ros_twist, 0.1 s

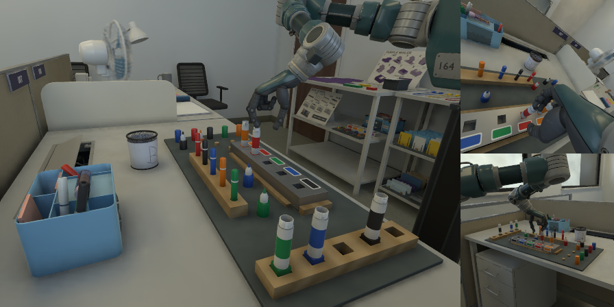R 485 -186 126, 6 -1 -100, 79 -62 5, 32, tips 15 23 124, 23 70 125, 6 69 124, -10 40 66, -22 39 59. Base. Camera 840 393 304, -38 -85 -36, -92 40 3

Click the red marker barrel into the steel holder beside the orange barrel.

twist: {linear: {x: 0.013, y: 0.009, z: 0.064}, angular: {x: 0.00, y: 0.00, z: 0.00}}
gripper: {position: 0.040}
thumb: {thumb_x: 0.001, thumb_y: -0.011, thumb_z: 0.000}
index: {index_x: -0.001, index_y: 0.013, index_z: 0.002}
middle: {middle_x: -0.001, middle_y: 0.013, middle_z: 0.006}
ring: {ring_x: 0.000, ring_y: 0.000, ring_z: 0.000}
little: {little_x: 0.000, little_y: 0.000, little_z: 0.000}
cmd_vel: {linear: {x: 0.000, y: 0.000}, angular: {z: 0.00}}
